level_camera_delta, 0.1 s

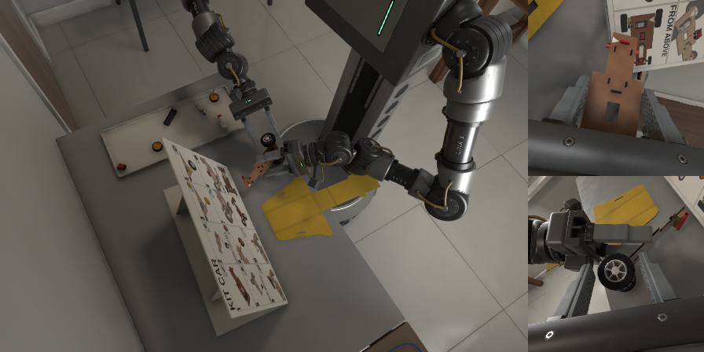R 60 926 564, 45 50 -74, -89 34 -31, 52. L 60 981 500, -92 40 -8, -40 -90 15, 59. Base. Camera 1032, 5 90 43, 100 -6 0

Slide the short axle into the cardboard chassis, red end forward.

R490488509500500501500 L500500500500500500498 B500500500
